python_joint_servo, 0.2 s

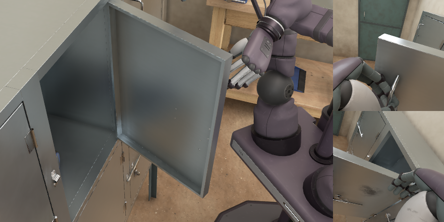R joints -11 -13 30 72 -31 98 25, 349 -224 1487, 0 0 -100, 100 0 0, 114, tips 15 -24 137, 21 109 141, 4 109 141, -13 110 136, -28 111 118. L joints -63 5 13 112 -62 90 158, 399 -85 1345, 62 -35 -70, -50 -87 0, 0, tips 13 -40 138, 20 -46 140, 4 -51 140, -12 -42 135, -27 -46 121. Torso joints 527. Camera 870 521 1938, -36 -63 -69, -88 47 4
right.servo_j([-0.197, -0.221, 0.528, 1.264, -0.546, 1.719, 0.434])
right.gripper.move(0.114)
right.move_thumb(0.015, -0.024, 0.137)
right.move_index(0.021, 0.109, 0.141)
right.move_middle(0.004, 0.109, 0.141)
right.move_ring(-0.013, 0.110, 0.136)
right.move_little(-0.028, 0.111, 0.118)
left.servo_j([-1.100, 0.094, 0.228, 1.960, -1.076, 1.564, 2.766])
left.gripper.move(0.000)
left.move_thumb(0.013, -0.040, 0.138)
left.move_index(0.020, -0.046, 0.140)
left.move_middle(0.004, -0.051, 0.140)
left.move_ring(-0.012, -0.042, 0.135)
left.move_little(-0.027, -0.046, 0.121)
torso.move(0.527)

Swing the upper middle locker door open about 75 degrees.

right.servo_j([-0.198, -0.222, 0.528, 1.265, -0.546, 1.718, 0.434])
left.servo_j([-1.153, 0.138, 0.272, 1.922, -1.032, 1.663, 2.827])
left.move_thumb(0.017, -0.060, 0.129)
left.move_index(0.020, -0.034, 0.134)
left.move_middle(0.004, -0.043, 0.137)
left.move_ring(-0.012, -0.044, 0.136)
